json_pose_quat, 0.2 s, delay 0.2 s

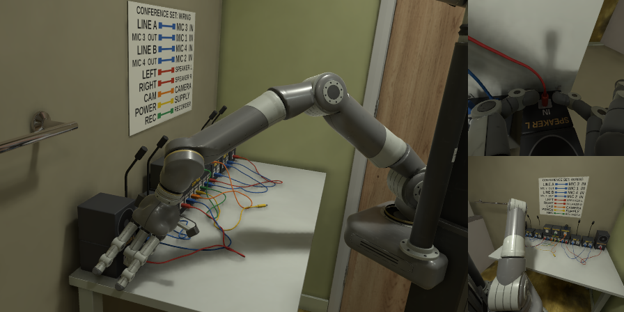R 335 716 35, 19 31 -93, -56 81 16, 22, tips 0 -24 158, 30 124 157, 0 21 160, -30 122 159. Camera -432 1058 574, 74 -60 -30, -61 -79 7
{"arm": {"position": [0.335, 0.716, 0.035], "rotation": [0.140, -0.281, 0.941, 0.125], "gripper": 0.022, "thumb": [0.000, -0.024, 0.158], "index": [0.030, 0.124, 0.157], "middle": [0.000, 0.021, 0.160], "ring": [-0.030, 0.122, 0.159]}}

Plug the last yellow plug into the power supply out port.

{"arm": {"position": [0.324, 0.707, 0.056], "rotation": [0.138, -0.274, 0.944, 0.121], "gripper": 0.021, "thumb": [0.000, -0.023, 0.157], "middle": [0.000, 0.020, 0.160], "ring": [-0.030, 0.125, 0.156]}}
